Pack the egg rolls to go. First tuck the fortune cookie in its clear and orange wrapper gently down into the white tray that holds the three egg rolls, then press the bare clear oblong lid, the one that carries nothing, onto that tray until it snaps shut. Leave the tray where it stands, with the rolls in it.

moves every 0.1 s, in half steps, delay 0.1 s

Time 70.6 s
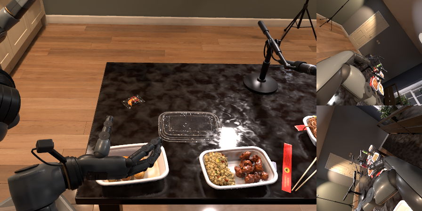C540 R488612361541491591589522461096t517487622i529606624m506607625r482607621e377665343 L438579537567500426426490433096t517513622i529394624m506393625r482393621e328638532

hold
R500496500 L500496500
R500488500e500488500 L500488500e500488500
R500476500e499476503 L500476500e499476498
R500466500e499464503 L500466500e499466498
R499458498e499458498 L500458500e500458500
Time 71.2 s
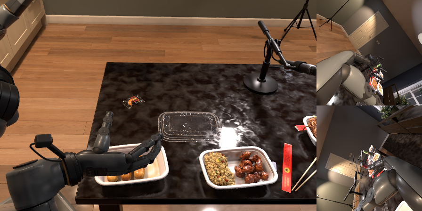C540 R489608361541491591589522461096t517487622i529606624m506607625r482607621e377662343 L438575537567500426426490433096t517513622i529394624m506393625r482393621e329636533

R499448498e503454492 L500448500e502452504
R500450500e503456492 L500448500e502452504
R500456500e501458497 L500456500e501458502
R500460500e500460500 L500460500e500460500
R500462500e499462503 L500462500e499462498
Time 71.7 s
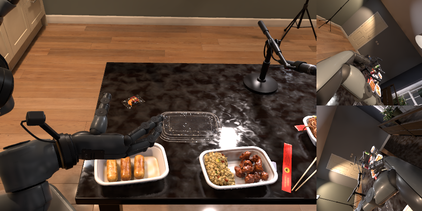C540 R488595361542491591589523461096t517487622i529606624m506607625r482607621e377650341 L439562537567500426426490434096t517513622i529394624m506393625r482393621e329623533

R500462500e499462503 L499462498e499462498
R500460500e500460500 L499460498e500460500
R500460500e500460500 L500458500e500460500
R500460500e500460500 L500458500e500458500
R500460500e500460500 L500460500e500460500
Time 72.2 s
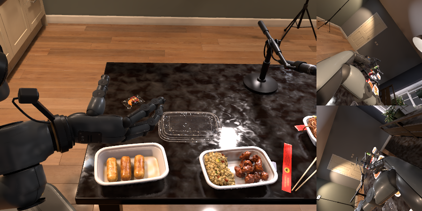C540 R488584361542491591589522461096t517487622i529606624m506607625r482607621e377639341 L438551536567500426426490433096t517513622i529394624m506393625r482393621e329612533

R500460500e498460501 L500462500e500462500
R500462500e499460503 L500462500e500462500
R500460500e499460503 L500460500e500460500
R500460500e501460502 L498460501e500458500
R500462500e499460503 L498462501e497462499
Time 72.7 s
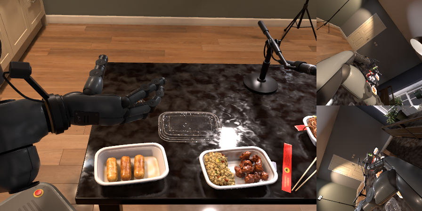C540 R489573361542491591589522461096t517487622i529606624m506607625r482607621e377628342 L439540536567500426426490434096t517513622i529394624m506393625r482393621e329601533

R500470500e497464508 L500470500e496466497
R500480500e497474508 L500480500e498476496
hold
R500498500
hold
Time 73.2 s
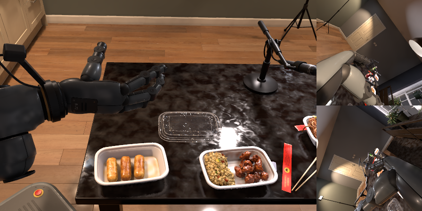C540 R489568361542491591589523461096t517487622i529606624m506607625r482607621e376620343 L438534537567500426426490433096t517513622i529394624m506393625r482393621e328594532

hold
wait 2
Rm500493500r500499500
Rm500467495r502480501
Rm500445474r504449488
Ri500499500m500449458r505438458
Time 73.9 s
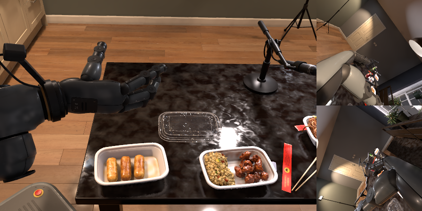C540 R489567361541491591589523461091t517487622i529606624m506584622r483594622e377620343 L438534537567500426426490433096t517513622i529394624m506393625r482393621e328594532

Rm500472461r503458448
Rr501485461
Rm500497492
Rm500499495r500500495
R501502502503500501500m500500496
